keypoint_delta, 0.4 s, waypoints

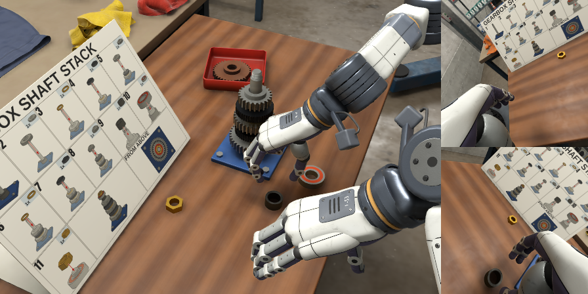R 103 622 589, 0 100 0, -100 0 8, 45, tips 15 17 124, 24 77 125, 7 77 125, -10 40 66, -22 39 59. L 112 506 335, 0 100 0, 99 0 -16, 96, tips 15 12 123, 21 -106 124, 4 -106 125, -13 -107 122, -28 -104 102. Base. Camera 1435, 0 69 73, 100 0 0

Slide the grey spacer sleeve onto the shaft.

R500562497499500501499500496t500499500i500500500m500500500r500500501l500500500
